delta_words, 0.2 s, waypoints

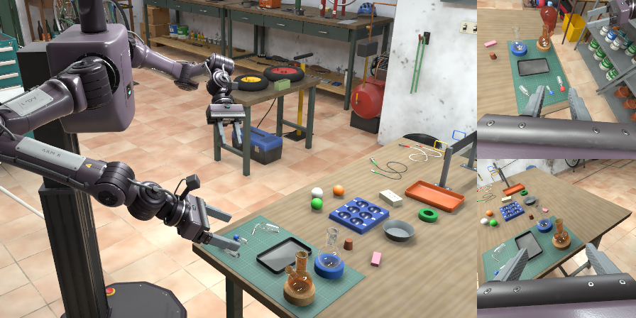R -22 612 873, 83 51 20, 20 7 -98, 95. L -24 560 1260, 19 63 -75, -93 -13 -34, 38. Camera 836, 0 44 90, 100 0 0

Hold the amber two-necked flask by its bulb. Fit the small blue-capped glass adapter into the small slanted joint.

R right 22 down 36 near 3 ccw 3 tipright 3 L down 46 near 27 tipaway 6 ccw 6 tipleft 3
